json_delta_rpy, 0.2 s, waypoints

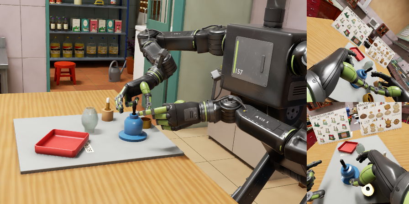R 454 -142 87, 37 64 -68, 86 -50 0, 68, tips 15 5 125, 23 88 125, 6 88 126, -10 40 66, -22 39 60. L 455 -25 120, 34 -92 -22, -94 -34 0, 72, tips 15 12 123, 15 -106 123, 6 -44 74, -10 -40 66, -22 -39 60. Base. Camera 1033 852 459, -52 -80 -29, -85 53 7

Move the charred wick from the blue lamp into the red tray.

{"right": {"position": {"x": 2.2, "y": 2.0, "z": -2.6}, "rotation": {"roll": 0.0, "pitch": 0.1, "yaw": 1.8}, "grip": 0.70, "thumb": {"thumb_x": 0.1, "thumb_y": 0.1, "thumb_z": 0.0}, "index": {"index_x": 0.0, "index_y": -0.2, "index_z": 0.0}, "middle": {"middle_x": 0.0, "middle_y": -0.2, "middle_z": 0.0}, "ring": {"ring_x": 0.0, "ring_y": 0.0, "ring_z": -0.5}, "little": {"little_x": 0.2, "little_y": 0.1, "little_z": 0.0}}, "left": {"position": {"x": 2.0, "y": -5.2, "z": -1.6}, "grip": 0.64, "thumb": {"thumb_x": 0.0, "thumb_y": -8.0, "thumb_z": 1.0}, "index": {"index_x": 0.0, "index_y": 13.0, "index_z": 2.0}, "middle": {"middle_x": 0.0, "middle_y": 0.0, "middle_z": -0.1}, "ring": {"ring_x": 0.0, "ring_y": 0.0, "ring_z": 0.1}, "little": {"little_x": 0.2, "little_y": -0.1, "little_z": 0.0}}, "base": {"forward": -0.1, "left": 0.0, "turn_left": 0.0}}
